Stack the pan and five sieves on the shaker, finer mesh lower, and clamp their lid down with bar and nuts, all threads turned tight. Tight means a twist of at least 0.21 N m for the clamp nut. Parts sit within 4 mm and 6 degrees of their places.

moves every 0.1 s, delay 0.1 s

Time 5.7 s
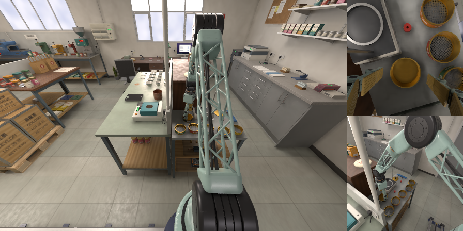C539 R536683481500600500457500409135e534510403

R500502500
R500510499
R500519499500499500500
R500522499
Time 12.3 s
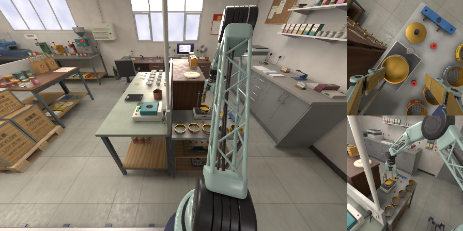C539 R587659484501600502548501412124e563502393

R525501452498501501508
R525506451498502500500
R525509452498502500500
R525513452498502500500
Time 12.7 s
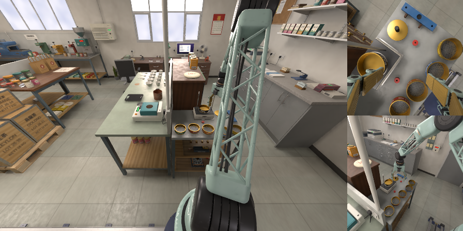C539 R597660466500600502547501412132e568494385

R526515453
R524520454498501500500
R522524456498502499503
R520529461498502499500
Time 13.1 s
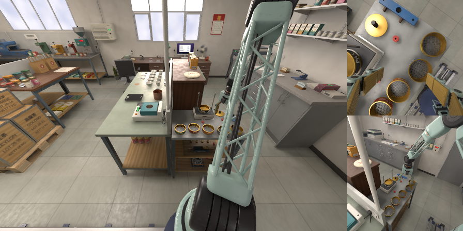C539 R609669443500600502544502410132e579491377

R517533468
R511531480498501499500
R505524491499501499500
R501512498
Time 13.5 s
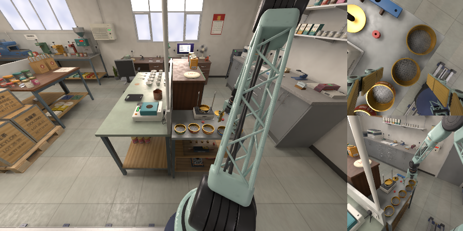C539 R614681433500600501543501410135e586495378

R500504499
hold
hold
R500511501
